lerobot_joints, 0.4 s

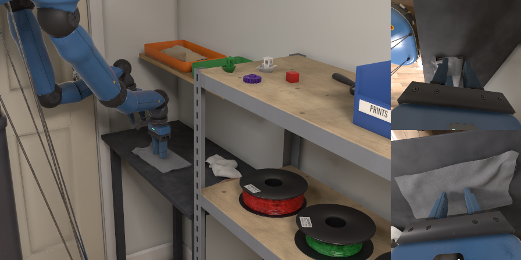R joints -34 33 44 0 -76 29, 522 79 24, 0 0 -100, -7 100 0, 41. L joints 9 5 100 10 -94 -98, 509 246 113, 21 -14 -97, 98 0 21, 36. Torso joints 737. Base. Camera -367 -1725 899, 47 81 -36, 86 -50 0
{"right_j1.pos": -33.7, "right_j2.pos": 33.1, "right_j3.pos": 43.6, "right_j4.pos": -0.1, "right_j5.pos": -76.4, "right_j6.pos": 29.5, "right_grip.pos": 44, "left_j1.pos": 9.0, "left_j2.pos": 5.3, "left_j3.pos": 99.6, "left_j4.pos": 9.7, "left_j5.pos": -94.1, "left_j6.pos": -98.0, "left_grip.pos": 38, "t1.pos": 736.8, "forward.pos": 0.0, "left.pos": 0.0, "turn_left.pos": 0.0}

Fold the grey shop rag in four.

{"right_j1.pos": -33.7, "right_j2.pos": 34.0, "right_j3.pos": 40.7, "right_j4.pos": -0.1, "right_j5.pos": -74.3, "right_j6.pos": 29.5, "right_grip.pos": 44, "left_j1.pos": 9.0, "left_j2.pos": 5.3, "left_j3.pos": 99.7, "left_j4.pos": 9.7, "left_j5.pos": -94.1, "left_j6.pos": -98.0, "left_grip.pos": 38, "t1.pos": 736.8, "forward.pos": 0.1, "left.pos": 0.0, "turn_left.pos": 0.0}
